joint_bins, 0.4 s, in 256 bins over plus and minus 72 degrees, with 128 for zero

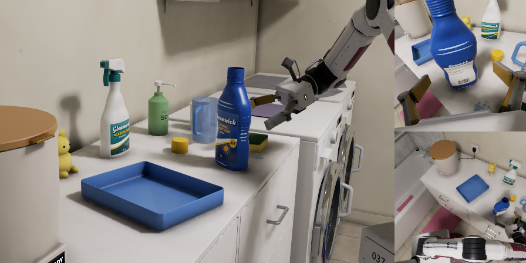R joints 102 48 83 -117 -83 -133, 146 -576 983, 91 2 -42, 3 -100 0, 144. Camera 812 635 1322, -37 -89 -26, -92 38 3

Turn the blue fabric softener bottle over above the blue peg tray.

121 130 132 134 135 125 184
